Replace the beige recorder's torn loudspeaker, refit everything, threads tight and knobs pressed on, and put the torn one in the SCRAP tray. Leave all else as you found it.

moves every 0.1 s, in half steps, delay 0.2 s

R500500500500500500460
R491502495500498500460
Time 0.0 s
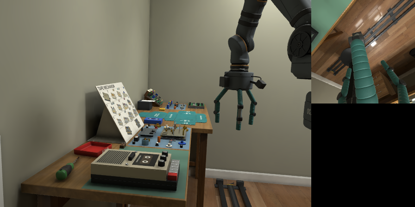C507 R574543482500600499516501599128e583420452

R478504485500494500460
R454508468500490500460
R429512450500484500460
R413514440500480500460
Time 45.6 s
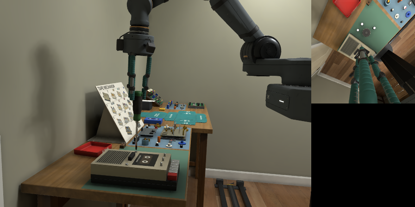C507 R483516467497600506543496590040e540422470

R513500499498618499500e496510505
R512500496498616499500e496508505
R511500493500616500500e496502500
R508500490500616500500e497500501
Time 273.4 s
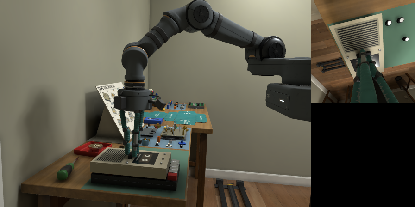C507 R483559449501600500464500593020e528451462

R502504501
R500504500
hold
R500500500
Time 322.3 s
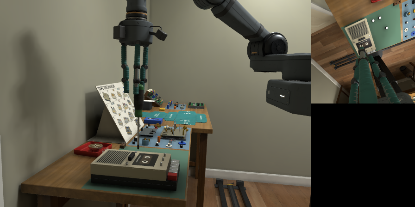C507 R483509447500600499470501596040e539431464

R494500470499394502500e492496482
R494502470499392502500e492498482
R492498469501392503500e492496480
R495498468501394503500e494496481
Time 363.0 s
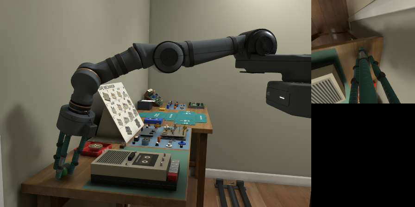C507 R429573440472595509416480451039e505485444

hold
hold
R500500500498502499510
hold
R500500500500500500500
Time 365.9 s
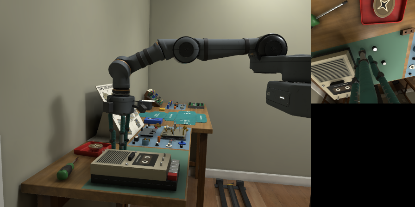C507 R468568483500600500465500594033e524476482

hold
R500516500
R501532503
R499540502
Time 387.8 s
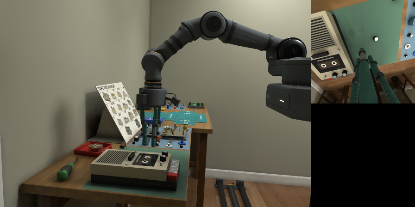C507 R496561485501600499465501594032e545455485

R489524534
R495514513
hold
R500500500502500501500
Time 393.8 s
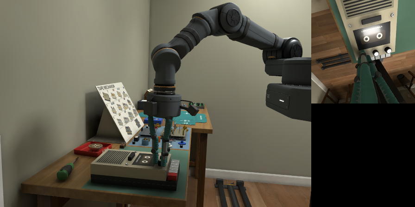C507 R505561435500600500465500594018e549454456

R500528500
R500530500
hold
hold
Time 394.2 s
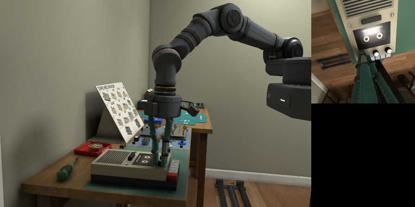C507 R505561435499600500465500594018e549454456

hold
R500518500
R500512500
R500504500
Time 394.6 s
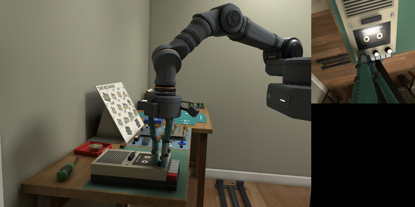C507 R505562435499600500465500594018e549455455

R500498500
hold
hold
hold
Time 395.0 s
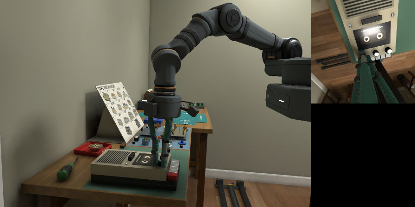C507 R505562435500600500465500594018e549454455

R500496500500500500514
hold
hold
R500500500
hold
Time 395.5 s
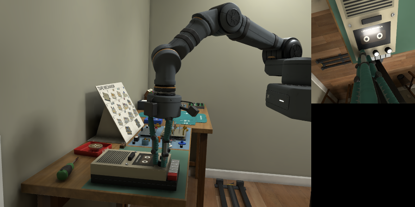C507 R505561435500600500465500594022e549454455

hold
hold
hold
R500480500
R500456500500500500540
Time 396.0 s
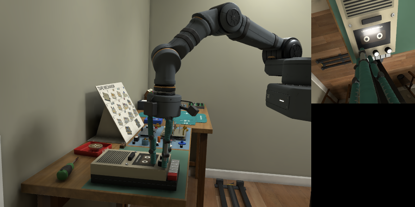C507 R505561435500600500465500594032e549454455

R500426500500500500540e518458509
R502406501500500500540
R502418501501500498540
R500444500501500498540
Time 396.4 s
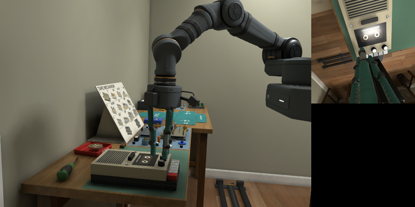C507 R505552435499600500465500594038e552448456

R498474499501500498536
R500492500
hold
hold
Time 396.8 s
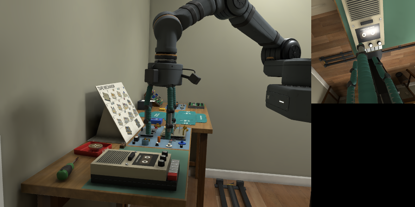C507 R505539435500600500465500594072e554440458

hold
hold
hold
hold
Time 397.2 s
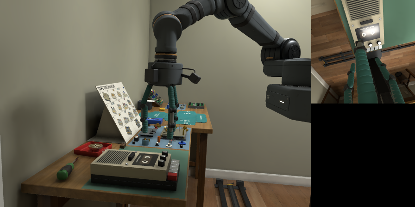C507 R505539435500600500465500594090e554440458

hold
hold
hold
hold
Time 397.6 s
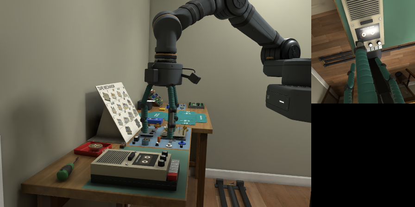C507 R505539435500600500465500594090e554440458

hold
hold
hold
hold
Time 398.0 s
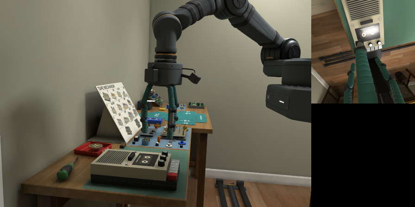C507 R505539435500600500465500594090e554440458

done
